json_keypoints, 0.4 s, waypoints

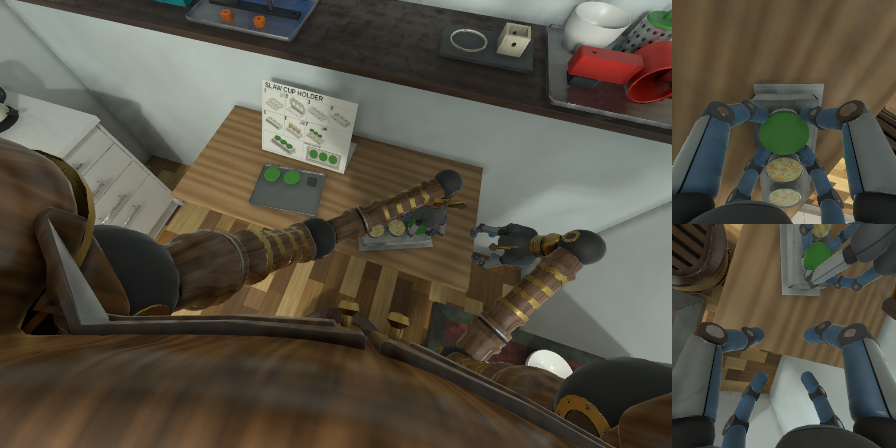R 516 -402 1002, 29 31 -91, 87 -48 11, 84, tips 0 -52 179, 52 0 179, 0 52 178, -52 0 179. L 584 -194 919, 0 1 -100, -47 -88 -1, 69, tips 0 45 178, 44 1 178, 0 -44 178, -44 0 178. Camera 95 12 1822, 42 11 -90, 24 -97 0
{"right": {"points": [481.6, -438.8, 1110.6, 470.6, -376.9, 996.0, 561.3, -426.5, 1007.7], "thumb": [0.0, -51.8, 179.1], "index": [51.7, 0.2, 178.7], "middle": [0.4, 51.9, 178.4], "ring": [-51.6, 0.3, 179.1]}, "left": {"points": [583.9, -194.5, 1038.5, 563.3, -232.9, 918.3, 604.7, -154.6, 918.8], "thumb": [0.0, 44.6, 178.2], "index": [44.1, 0.7, 177.8], "middle": [-0.3, -43.6, 177.9], "ring": [-44.2, 0.5, 178.2]}}

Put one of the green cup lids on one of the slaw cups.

{"right": {"points": [481.8, -439.2, 1110.4, 470.6, -377.1, 995.6, 561.8, -427.1, 1007.4], "thumb": [0.0, -52.2, 178.9], "index": [51.2, 0.2, 178.8], "middle": [0.4, 51.1, 178.4], "ring": [-51.7, -0.5, 179.0]}, "left": {"points": [584.0, -194.5, 1035.6, 566.9, -226.4, 915.4, 601.4, -161.2, 915.8], "thumb": [0.0, 41.5, 176.6], "index": [40.1, 0.8, 176.2], "middle": [0.1, -39.7, 176.5], "ring": [-39.7, 0.5, 176.8]}}
